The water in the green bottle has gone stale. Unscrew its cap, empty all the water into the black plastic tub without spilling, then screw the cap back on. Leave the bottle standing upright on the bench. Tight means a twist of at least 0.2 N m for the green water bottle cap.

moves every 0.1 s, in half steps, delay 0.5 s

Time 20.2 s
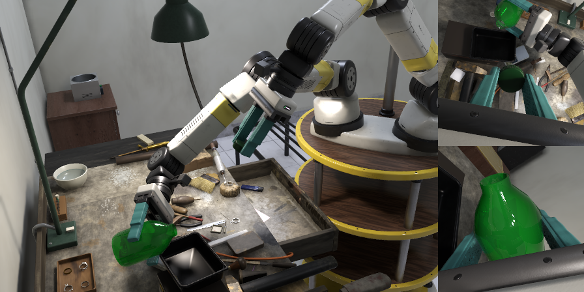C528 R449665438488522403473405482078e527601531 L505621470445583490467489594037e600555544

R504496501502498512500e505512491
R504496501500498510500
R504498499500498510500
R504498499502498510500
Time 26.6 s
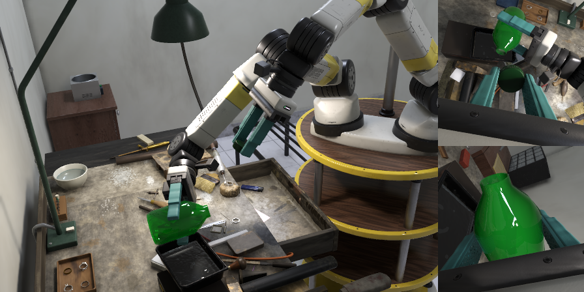C528 R471658450499522403474406479077e537583534 L505621470445583490467489594037e600555544

R528484514504502471500 L488520500
R515492506 L479534497
L475542496
L477538496
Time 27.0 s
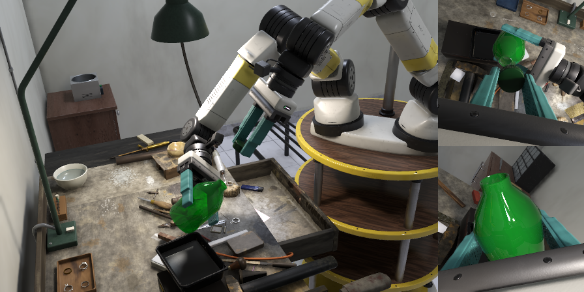C528 R484651456505525403431431478077e540570542 L505621470445583490467489594037e600555544

L483528497
L490516500
L496510501
L500504502
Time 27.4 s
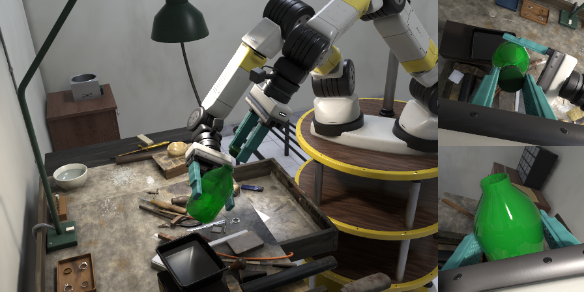C528 R489648459509526404420445478077e542567544 L501627469445583490467489594037e595559542

L502500502
hold
R504496499500500498500
hold
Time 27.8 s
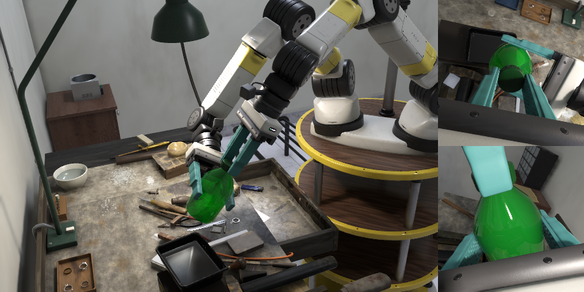C528 R489648459508526404420445478078e542567544 L497633468446583490467489594037e593562540

hold
hold
L502500502475538498500
L502500502450576494500e504502485
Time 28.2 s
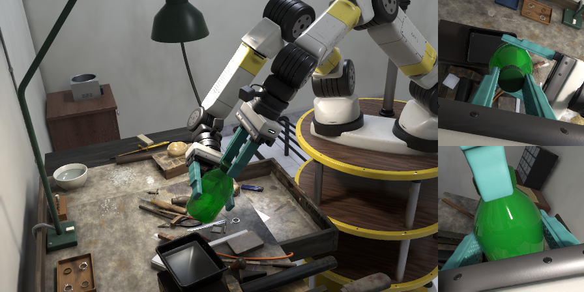C528 R489648459508526404420444478077e542567544 L497633468445583490467489594037e593562540

L502500502442590491500e505502483
L501500504440590491500
L500500502440590491500
L502502502442590491500
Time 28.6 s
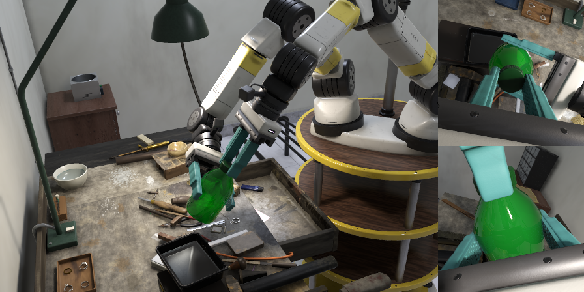C528 R489648459508526404420444478077e542567544 L497633468446583490470492595037e593562540

L502500502442590491500
R504496501 L503500504442592491500
L503502504442592491500
L502502502442590491500
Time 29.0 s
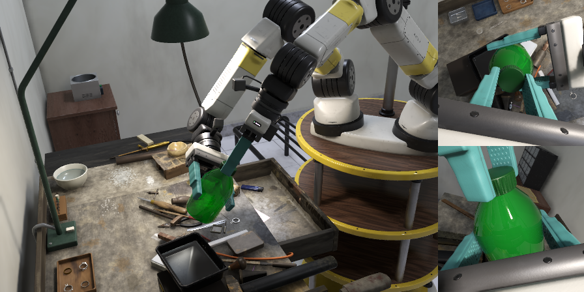C528 R489648459508525404420444478077e542567544 L497633468446583489534534588037e596561537

L502502502442590491500
L502502502442592491500
L503502504442592491500
L503502504442590491500
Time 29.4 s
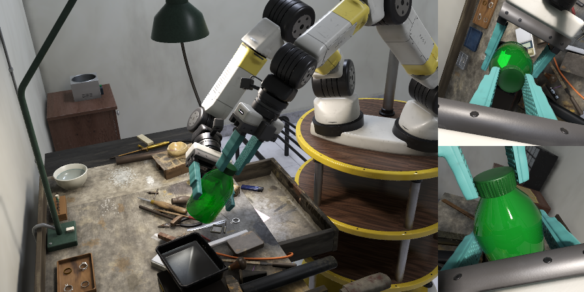C528 R489648459508526404420444478077e542567544 L497634468445583489579555526037e600560533

L503502504440590489500
L502502502442590489500
L502502502442590489500e506510475
L504502501442592491500e506510477
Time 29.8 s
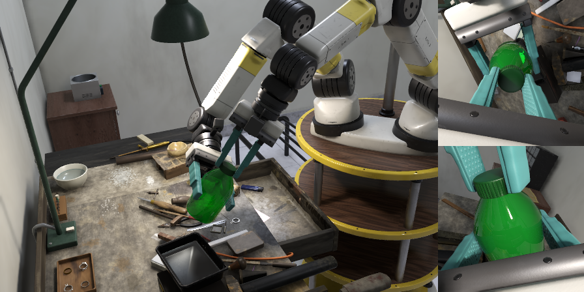C528 R489649459508526404420444478077e542567544 L497634468445583490574542448037e603559528

L502502502442592491500e508510474
L502502502440590489500e510512472
L502502502440590489500e510512472
L504502501444588491500
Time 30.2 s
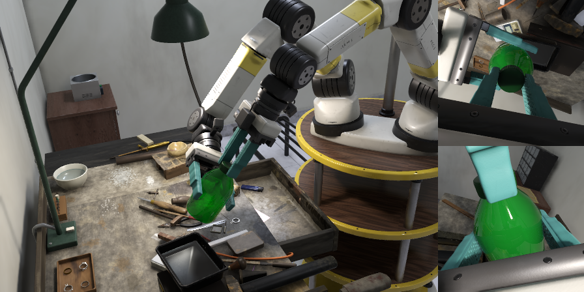C528 R489648459508526404420445478077e542567544 L497634468445583489523503403037e606559524

L504502501452574493500
L504502501463556494500
L504502501471542494500
L504502501479532497500
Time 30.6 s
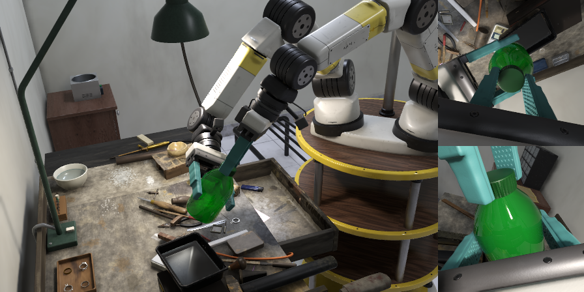C528 R489648459509525404420445478077e542567544 L497634468445583489456461419037e609560519

L504500499488518498500
L504500499494510499500
R504498501506492501500
R504498501506490501500
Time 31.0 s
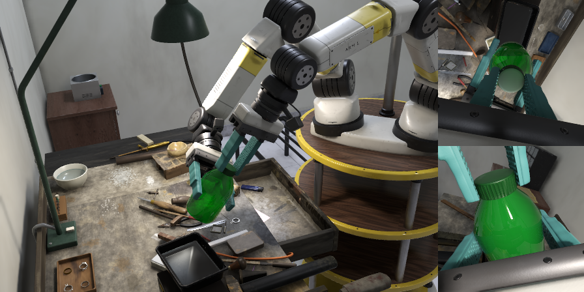C528 R489648459508525403420444479077e542567544 L497634468445583490424445465037e611561516

hold
hold
L505500503496506499525
hold
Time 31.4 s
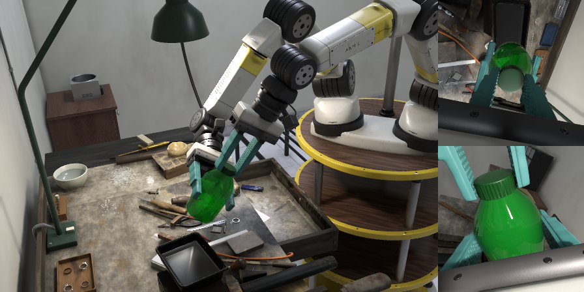C528 R489648459506524403419445481077e542567544 L497634468445583490421444475037e612562515

hold
L504500501
hold
hold
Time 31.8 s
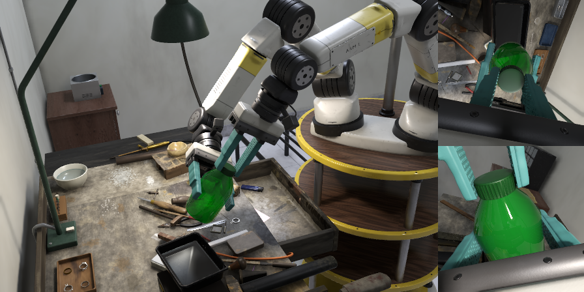C528 R489648459508525403419444479077e542567544 L497634468445583490421444475037e612562515

L504496501
L513484504
R503500504 L525466504500500500515
R492500511500504498500 L539442506
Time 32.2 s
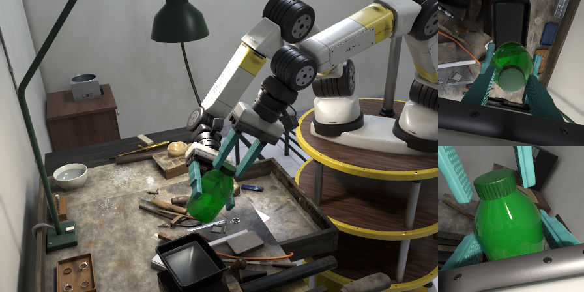C528 R489648459510526404420445477077e542567544 L497634468445583490420444477062e612562515

R475500524499506496500 L548428509500500500538
R454502544499512492500 L554420512
R435508561496518488500 L554422510500500500523
R422508571494520487500e460520514 L544438507
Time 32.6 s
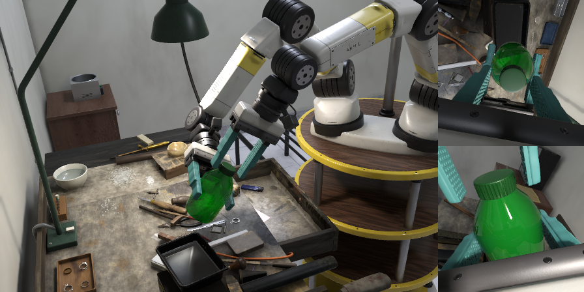C528 R489648459510527404420445476077e541567544 L498632468445583490420444478062e614560516

R418508574496522485500e460522514 L529458506
R418510574496522485500e459522521 L517478503
R418510574496522486500e457522523
R416508574496522486500e459524523
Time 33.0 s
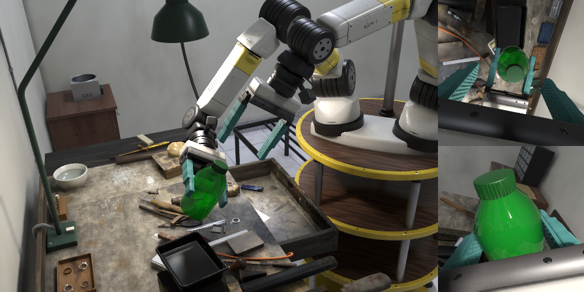C528 R481649465505526403416449482077e536568547 L508617470445583490420444478109e625552521

R418508574496520485500e459524525
R421512575496520485500e459528525
R421518575496520486500e459530525
R422526571496522486500e459536523
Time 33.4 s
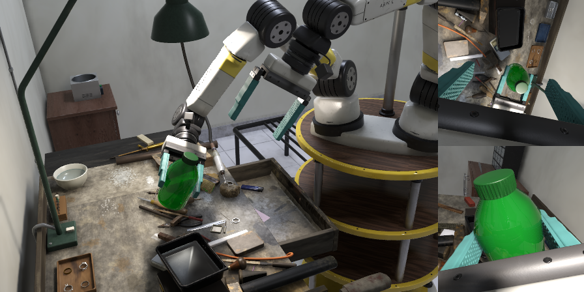C528 R463652481492522403409458498077e527573552 L513609471445583490420444478110e628549522

R424534571496522485500e459542523
R426540570498522484500e459546523
R424542571498522484500e459548525
R426544570496522485500e460550527
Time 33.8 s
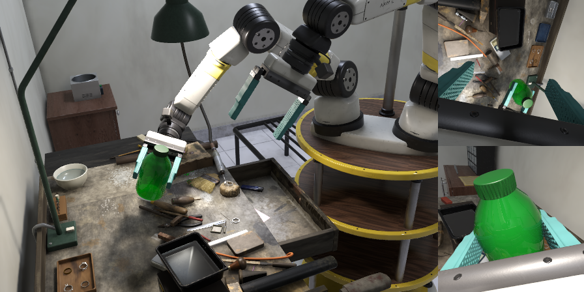C528 R444655497480521404406469513077e518578558 L513609471445583490420444478110e628549522

R426542570496522486500e462552528
R426542570496522486500e464552528
R426542570496522485500e466552530
R431544565498520486500
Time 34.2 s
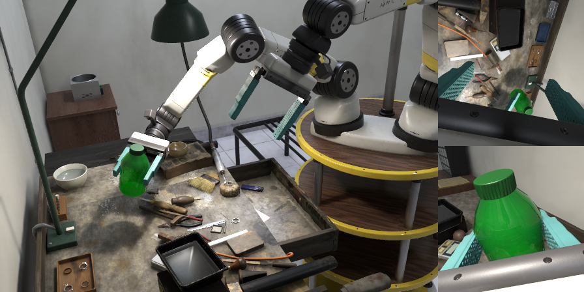C528 R427663512468522408406481528077e509587563 L513609471445583490420444478110e628549522

R438548558498516490500
R451550548499510494500
R463550538500506498500
R477544524
